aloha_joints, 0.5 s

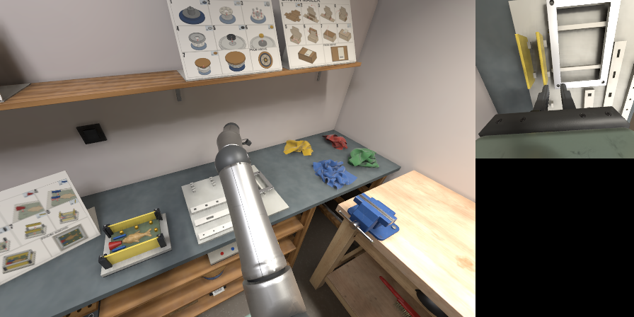R joints 5 61 -23 53 22 70 66, 709 -172 970, -1 0 -100, -100 0 1, 22. Torso joints 578. Base. Camera 12 114 1604, 73 -33 -60, -41 -91 0
[0.079, 1.058, -0.407, 0.927, 0.378, 1.225, 1.144, 0.20, 0.578, 0.000, 0.000, 0.000]

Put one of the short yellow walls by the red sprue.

[0.203, 1.228, -0.397, 0.582, 0.383, 1.374, 1.145, 0.20, 0.578, 0.000, 0.000, 0.000]
